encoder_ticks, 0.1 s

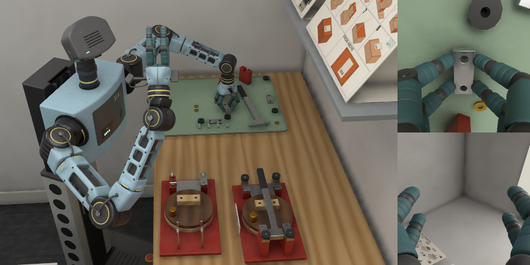R joints 65 27 -25 111 -1 29 120, 350 -66 679, -25 61 75, 29 -70 66, 99, tips 19 -58 131, 19 58 131, -19 58 131, -19 -58 131. L joints 90 97 -108 90 90 -72 31, 352 576 21, 0 0 -100, -79 -61 -1, 19, tips 18 18 131, 19 -17 131, -19 -18 131, -19 17 131. Torso joints 728. Base. Camera 876 -1110 1282, -28 73 -63, 93 36 0
2792,2361,1758,3312,2038,2376,3413,99,19,-58,131,19,58,131,-19,58,131,-19,-58,131,3073,3148,817,3071,3069,1234,2398,19,18,18,131,19,-17,131,-19,-18,131,-19,17,131,728,0,0,2048

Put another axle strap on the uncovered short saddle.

2790,2362,1760,3313,2039,2376,3413,100,19,-58,131,19,58,131,-19,57,131,-19,-58,131,3089,3179,860,3153,3047,1173,2443,4,18,9,128,19,-4,126,-19,-3,125,-19,4,126,728,0,0,2048
